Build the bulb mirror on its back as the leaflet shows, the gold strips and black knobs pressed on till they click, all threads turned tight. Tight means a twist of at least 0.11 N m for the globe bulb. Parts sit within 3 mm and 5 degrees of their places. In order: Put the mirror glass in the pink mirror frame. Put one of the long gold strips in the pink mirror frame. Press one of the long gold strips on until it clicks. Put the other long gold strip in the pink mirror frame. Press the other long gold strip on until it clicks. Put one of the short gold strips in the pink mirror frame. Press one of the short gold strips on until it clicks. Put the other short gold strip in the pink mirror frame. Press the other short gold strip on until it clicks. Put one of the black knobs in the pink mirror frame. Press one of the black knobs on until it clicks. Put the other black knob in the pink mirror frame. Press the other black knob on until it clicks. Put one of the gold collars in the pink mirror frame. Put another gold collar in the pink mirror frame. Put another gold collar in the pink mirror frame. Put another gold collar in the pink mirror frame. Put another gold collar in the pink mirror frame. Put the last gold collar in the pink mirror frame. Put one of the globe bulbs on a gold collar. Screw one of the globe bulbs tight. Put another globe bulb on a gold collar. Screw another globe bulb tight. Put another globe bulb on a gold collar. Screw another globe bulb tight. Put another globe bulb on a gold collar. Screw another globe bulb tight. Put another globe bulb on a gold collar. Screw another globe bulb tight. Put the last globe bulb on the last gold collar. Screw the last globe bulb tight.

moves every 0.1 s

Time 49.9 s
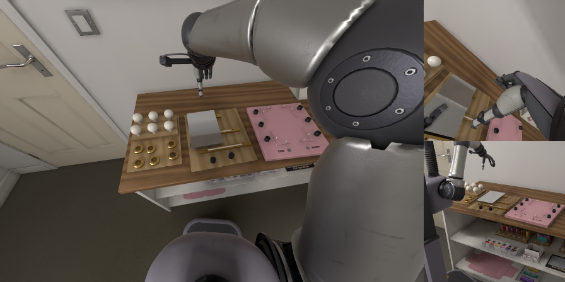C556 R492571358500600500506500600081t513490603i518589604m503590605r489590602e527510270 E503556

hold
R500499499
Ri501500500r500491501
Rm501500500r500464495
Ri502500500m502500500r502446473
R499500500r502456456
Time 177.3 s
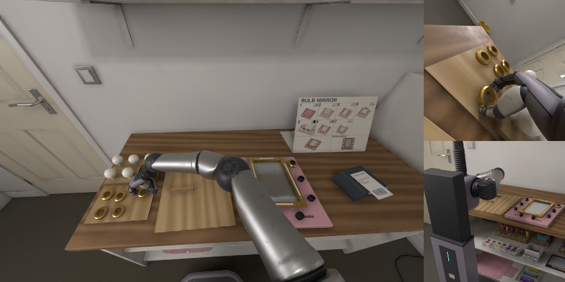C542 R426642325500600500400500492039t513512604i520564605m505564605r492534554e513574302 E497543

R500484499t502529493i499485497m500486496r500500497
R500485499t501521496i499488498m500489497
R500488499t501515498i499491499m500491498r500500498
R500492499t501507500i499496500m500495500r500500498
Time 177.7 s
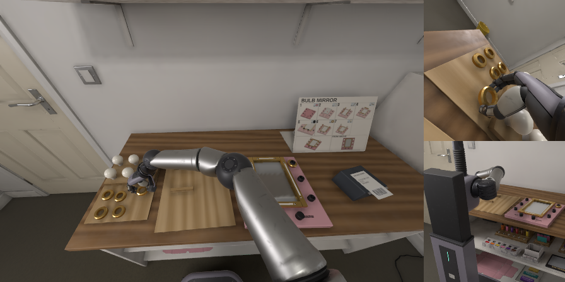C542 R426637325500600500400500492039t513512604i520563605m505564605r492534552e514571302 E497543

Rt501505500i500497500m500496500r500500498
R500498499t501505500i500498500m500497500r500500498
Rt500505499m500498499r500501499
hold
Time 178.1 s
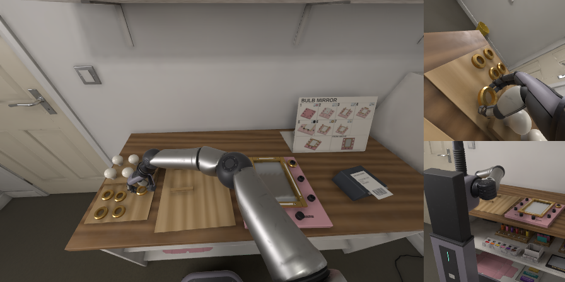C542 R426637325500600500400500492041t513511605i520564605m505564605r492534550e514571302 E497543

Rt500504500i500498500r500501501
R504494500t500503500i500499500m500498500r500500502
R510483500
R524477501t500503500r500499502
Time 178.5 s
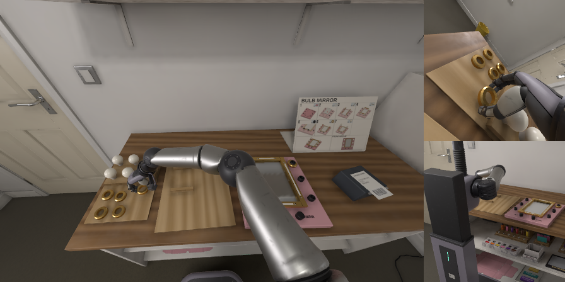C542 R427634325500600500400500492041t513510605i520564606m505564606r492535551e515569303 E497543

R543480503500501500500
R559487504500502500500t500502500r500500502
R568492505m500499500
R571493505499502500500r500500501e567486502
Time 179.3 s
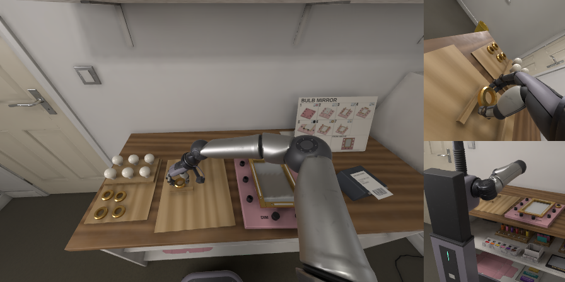C542 R469628329500600500400500496042t513510605i520564606m505564606r492534554e553558304 E497543

R572496505500504499500
R572495505500505500500
R572496505500506500500
R572496505500508500500
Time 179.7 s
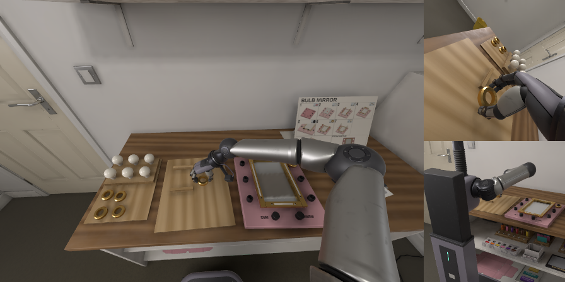C542 R493627331499600501400499503042t513510605i520564606m505564606r492534554e572558296 E497543

R572497505500510499500
R571497505500511499500e548509462
R571497504499512499500
R571497505500514499500
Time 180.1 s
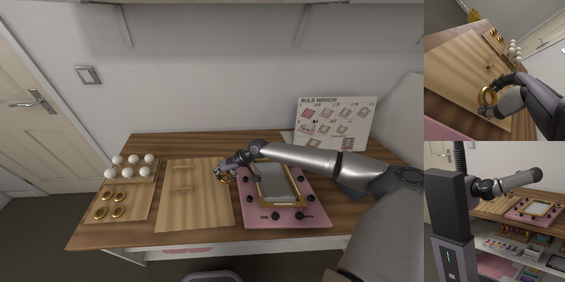C542 R517626333500600500401500515042t513510605i520564606m505564606r492534554e589560284 E497543

R571498505500515499500
R571498505500517499500
R571498505500519500500
R572499505500520500500
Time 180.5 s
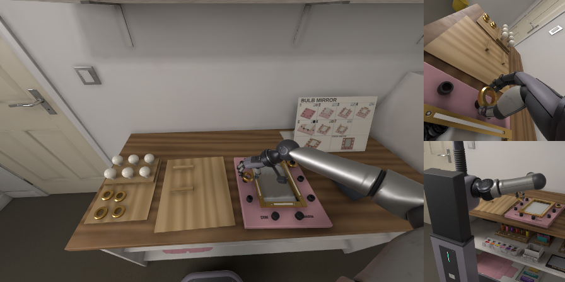C542 R540626335500600501406500534042t513510605i520564606m505564606r492534554e600564270 E497543

R572499505500522499500
R572499505500523499500
R571499505500524499500
R571500505500524499500
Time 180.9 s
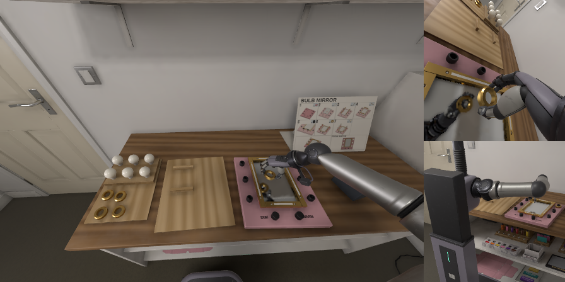C542 R564625336501600501418500557042t513510605i520564606m505564606r492534554e606569257 E497543

R572500505500524499500
R572500506500524499500
R571500506500524500500
R565503505500522500500
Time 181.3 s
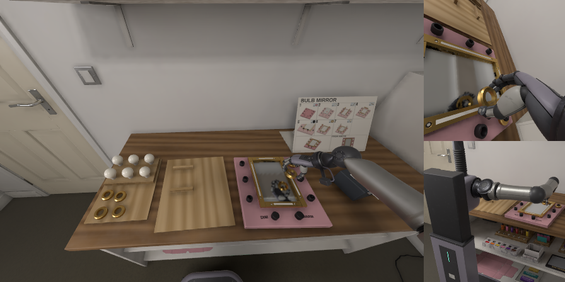C542 R587626338501600500436500577042t513510605i520564606m505564606r492534554e607574249 E497543

R556508504500519500500
R540514502500514499500
R523517501
R509516501500504499500
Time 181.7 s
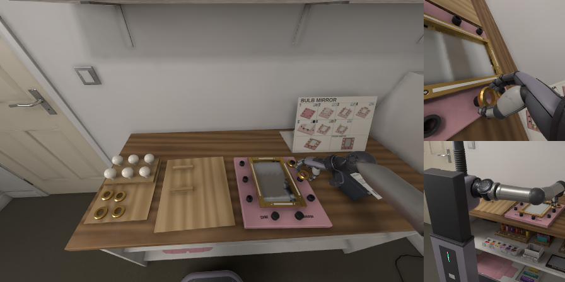C542 R600630339501600500448500586042t513510605i520564606m505564606r492534554e608575247 E497543

R502511501
R500507500
hold
hold
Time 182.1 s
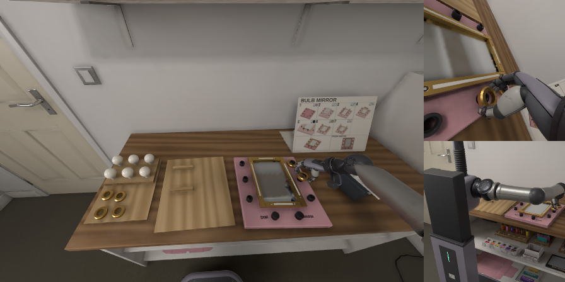C542 R601633339501600500449501586042t513510605i520564606m505564606r492534554e608575248 E497543

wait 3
R498499500
hold
R497499500
hold
hold
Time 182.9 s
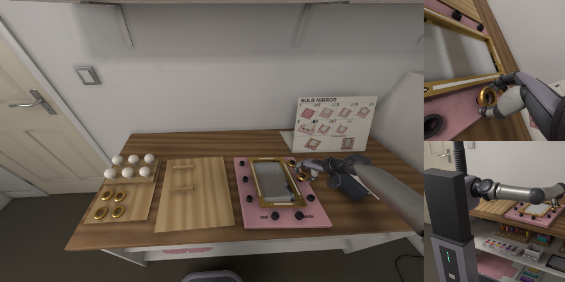C542 R600633339501600500449501586042t513510605i520564606m505564606r492534554e608575248 E497543

hold
hold
R500500500501500499500
R500501500
R500503500
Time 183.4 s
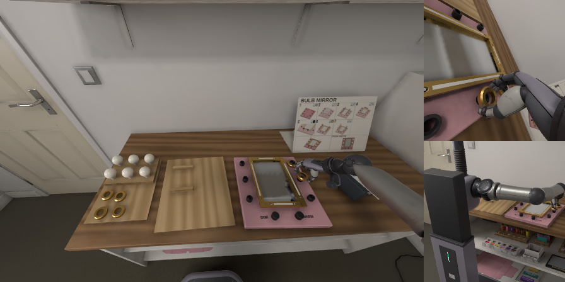C542 R600633339502600501449500586042t513510605i520564606m505564606r492534554e608575248 E497543

R499506499
R499509500
R499511500
R499510500
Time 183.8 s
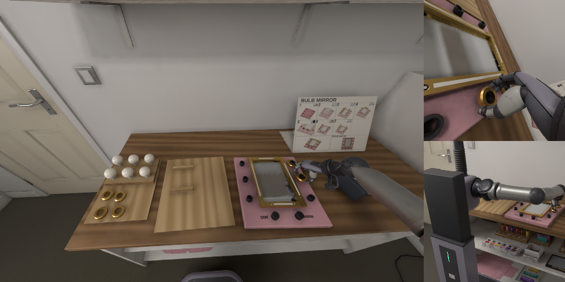C542 R600636339502600501449500586042t513510605i520564606m505564606r492534554e608575248 E497543

R499508499t500502500
R499505499t500501500i500499500m500499500
R499503500t500499500i500501500m500501500
Rt500498500i500503500m500502500
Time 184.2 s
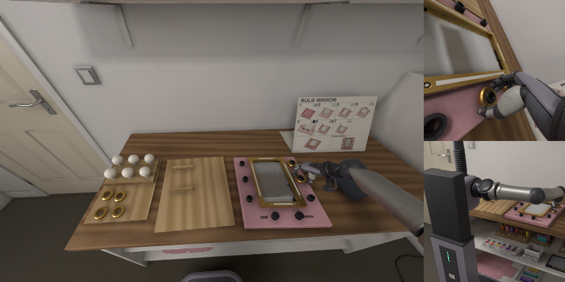C542 R600638339502600501449500586043t513509605i521565606m505565606r492534554e607575249 E497543

Rt500496500i500504500m500504500
R499499500t500495500i500505500m500505500
R499498499t500498500i500506500m500506500
R499493499r500500501
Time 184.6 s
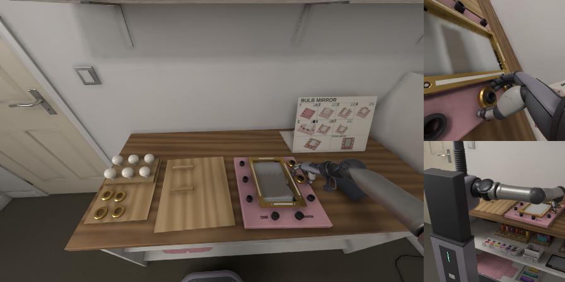C542 R600638339502600501449500586053t513505605i521571606m505571606r492534554e607575249 E497543

R499488499t500501500
R499481500
R499477500i499500500
R499479500
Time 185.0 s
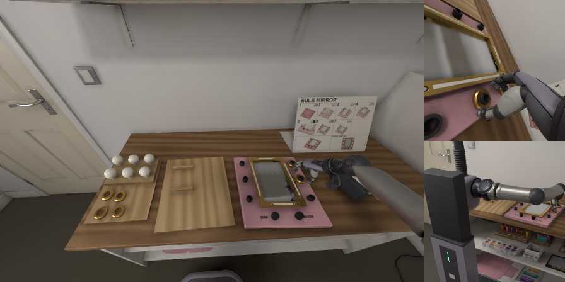C542 R600632339502600501449500586054t513506605i520572606m505572606r492534555e608575248 E497543

R499482500
R499488500
R499492499
R499495500
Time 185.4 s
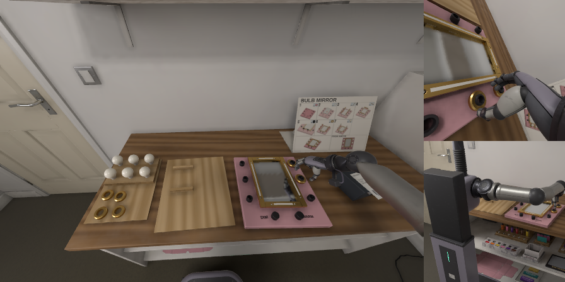C542 R600629339502600501449500586054t513506605i520572606m505572606r492534555e608576247 E497543

hold
hold
hold
B500501501
B499508505
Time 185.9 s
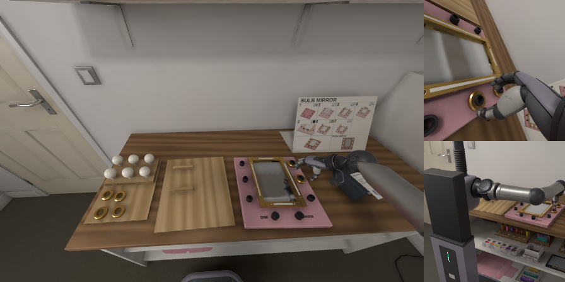C542 R600628339502600501449500586053t513506605i520572606m505572606r492534555e608575247 E497543

B498520514
B497534524
B495546533
B494555539
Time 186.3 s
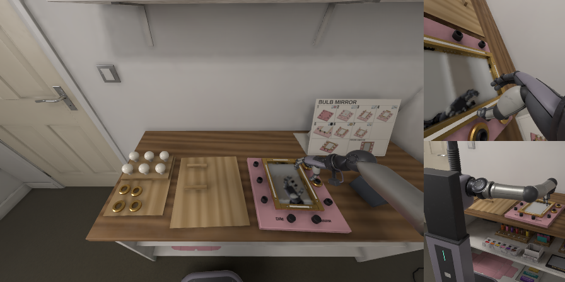C542 R599629339502600501449500586053t513506605i520572606m505572606r492534555e607575247 E497543

B493559542
B493559543
B493556541
B494550536
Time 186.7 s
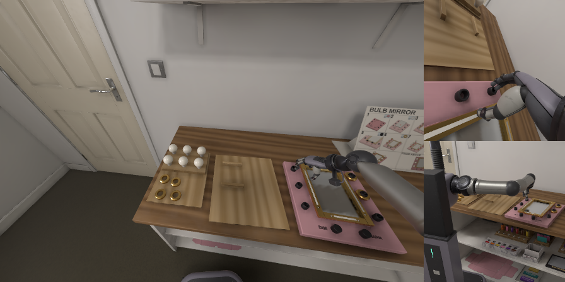C542 R601628339502600501449500586053t513506605i520572606m505572606r492534555e608575247 E497543

B496540529
B497527520
B499513510
hold
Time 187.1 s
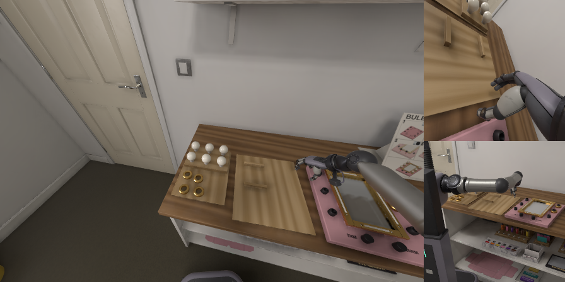C542 R601628339503600501449501586053t513506605i520572606m505572606r492534555e609575247 E497543

hold
hold
hold
hold
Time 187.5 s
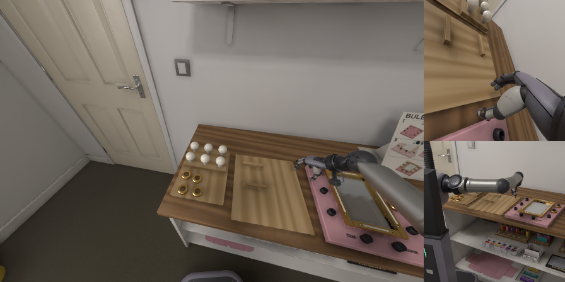C542 R600628339502600501449500586053t513506605i520572606m505572606r492534555e608575247 E497543

hold
hold
E496500
E476500
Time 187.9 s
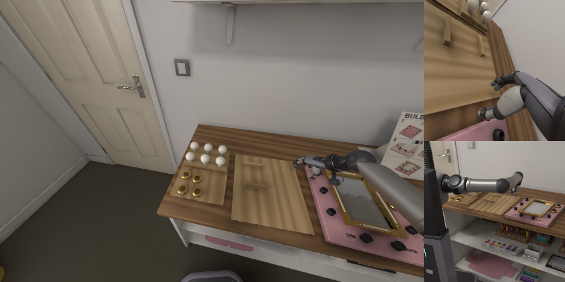C542 R599628340502600501448500586053t513506605i520572606m505572606r492534555e608575248 E497543

E445500
E412500
E391500
E389500
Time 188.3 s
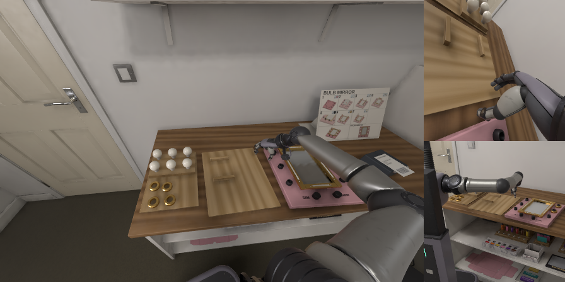C542 R553628369502600502421500561053t513506605i520572606m505572606r492534555e594575286 E476543

E406500
E439500
hold
hold
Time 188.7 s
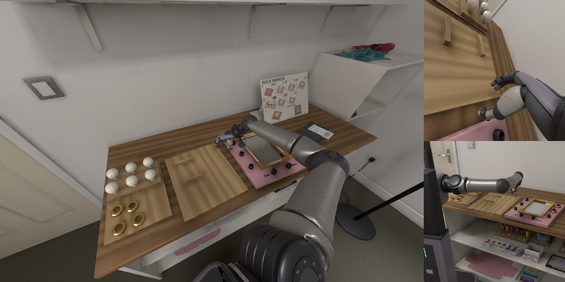C543 R515628378501600502408500538053t513506605i520572606m505572606r492534555e576575309 E460543

hold
hold
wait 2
R488499488t500498500i500502500m500502500
R476500476
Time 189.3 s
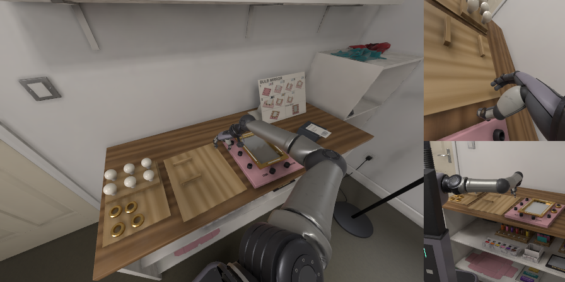C543 R513628377501600502407500538054t513506605i520572606m505573606r492534555e576576309 E460543

R462501463500499500500i500502500
R454502455
R449503450500498500500
R446503448
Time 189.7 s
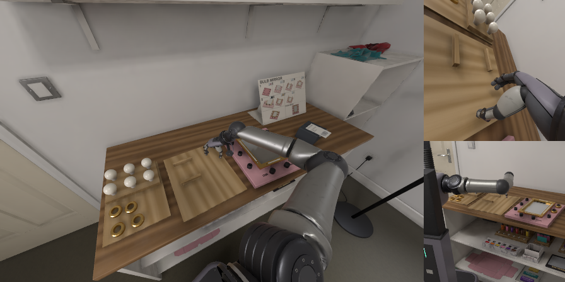C542 R500629365501600502407501537057t513504605i520574606m505574606r492534555e576576308 E460543

R446503447499498501500
R445503447
R446504447
R446504447499499501500
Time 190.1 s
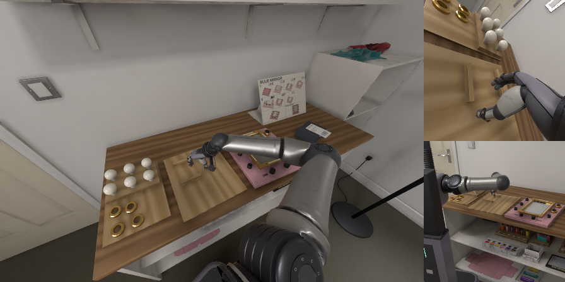C542 R482630348501600502406500535057t513504605i520574606m505574606r492534555e571572313 E460543

R446504447499498501500
R446503447
R446503446e447478524
R446503446499499501500e441484522
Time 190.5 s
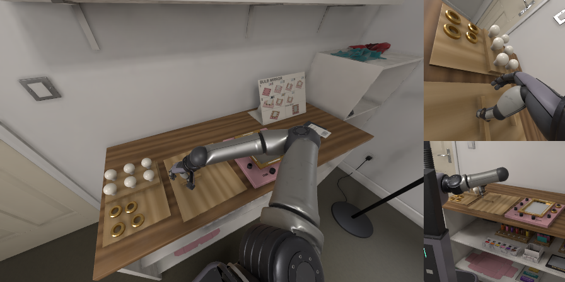C542 R465632331501600501406500534057t513504605i520574606m505574606r492534555e557563321 E460543

R445504446499499501500e437489520
R445504447499499501500e431493516
R445503447499499501500e428496511
R447503447499499501500e429499506
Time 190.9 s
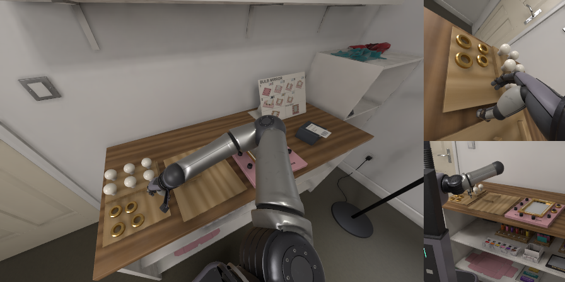C543 R447633314501600501405500532057t513504605i520574606m505574606r492534555e535560327 E460543

R451503451499499501500
R457504457
R468506468
R479508478500499501500
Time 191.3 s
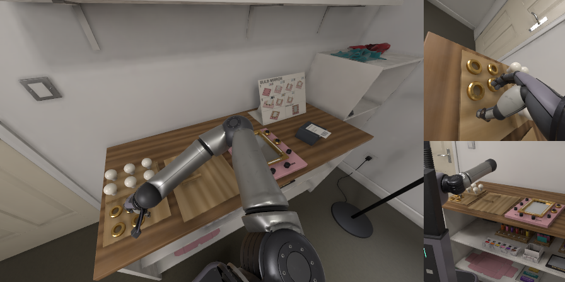C542 R433635300500600500405500532057t513504605i520574606m505574606r492534555e516560327 E460543

R489508488
R495507494500499500500
hold
hold
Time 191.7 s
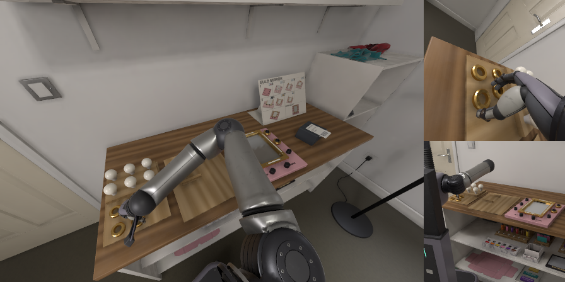C542 R430637298500600500405500531057t513504605i520574606m505574606r492534555e511562326 E460543

hold
R500500499
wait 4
R501500500
hold
hold
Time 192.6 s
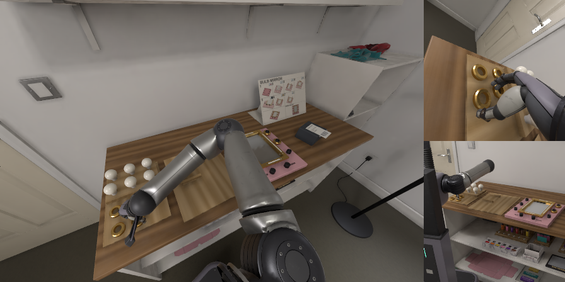C542 R430638298500600500405500531057t513504605i520574606m505574606r492534555e511562327 E460543

hold
hold
R499506499
R499512499
R498515499
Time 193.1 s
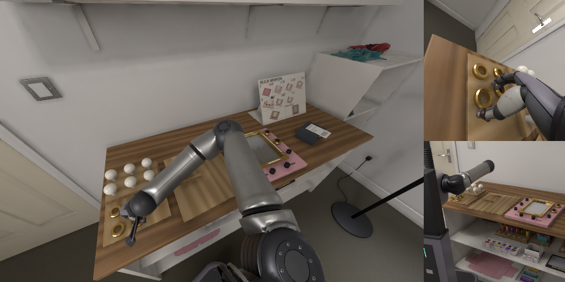C542 R430639298500600500405500531057t513504605i520574606m505574606r492534555e511563327 E460543

R498513499t500503500i500497500m500496500
R499510499t500504500m500495500
Ri500496500m500495500
Rt500504500i500496500m500495500
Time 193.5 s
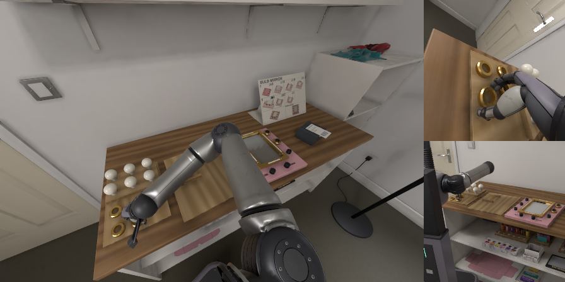C542 R430643298500600500405500531050t513507605i520571606m505570606r492534555e510566327 E460543

Rt500504500i500496500
Ri500496500
Rt500504500i500498500m500496499
R500497499t501520497i500491499m500489497r500500498
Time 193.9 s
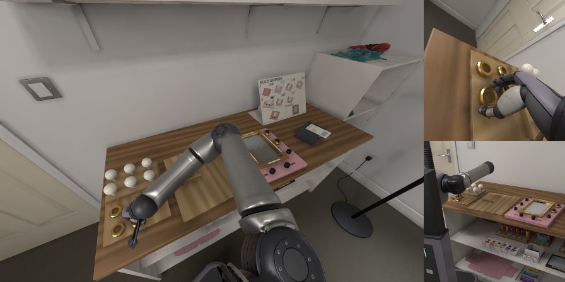C542 R430643298500600500405500531042t513512605i520567606m505566605r492534555e510566327 E460543

R500492499t502532491i499485497m500483495
R500487500t502526493i499488498m500485496r500500497
R500484500t501517496i499492498m500489497
R500485500t500510498i499496499m500492498r500500498
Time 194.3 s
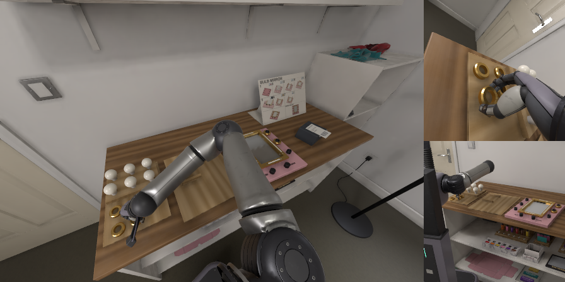C542 R430639298500600500405500531039t513514604i520565605m506565605r492534552e510564327 E460543

R500488499t499504500i500499500m500496500r500500498
R499492499t499503500i500501500m500497500r500500498
Rt500502500r500500498
Rr500501499
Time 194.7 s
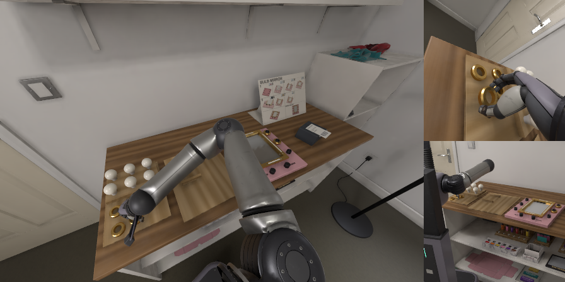C542 R430637298500600500405500531041t513512605i520566605m506566606r492534550e511562326 E460543

Rt500502500m500497499
Rt500501500m500498499r500500501
Ri500501500r500500502
R503494501500501500500t500501500m500499500r500499502
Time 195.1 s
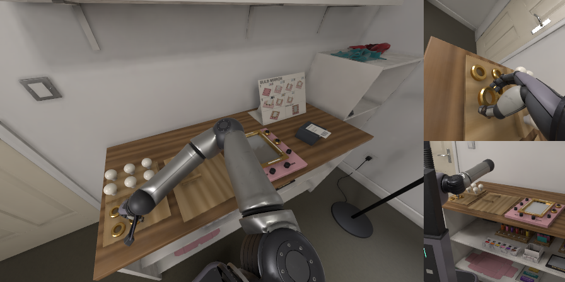C542 R429637298500600500405500531042t513511605i520566605m506565605r492535551e511562326 E460543

R508483504t500503500m500498500
R519478512500503500500t500506499i500498500m500497499
R534480522500505500500t500508499i500497500m500495499r500501498e546493504
R548487531500507500500t500507499r500500498
